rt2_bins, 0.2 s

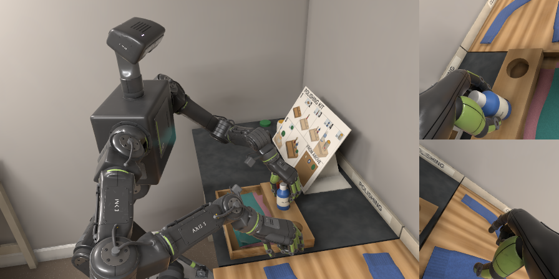R 474 -284 144, 26 1 -97, 96 9 26, 41, tips 15 8 124, 15 85 125, 7 44 74, -10 40 66, -21 39 59. L 488 12 82, 1 -1 -100, -90 43 -1, 36, tips 15 -20 124, 21 -73 125, 4 -70 125, -13 -65 122, -28 -67 109. Base. Camera 396 -945 880, -14 85 -51, 99 12 -7

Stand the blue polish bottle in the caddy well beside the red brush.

0 128 128 128 128 128 128 145 128 128 128 128 128 128 128 128 128 128 128 128 128 128 128 128 127 125 128 128 128 200 128 128 128 128 128 128 128 128 128 128 128 128 128 128 128 128 128 128
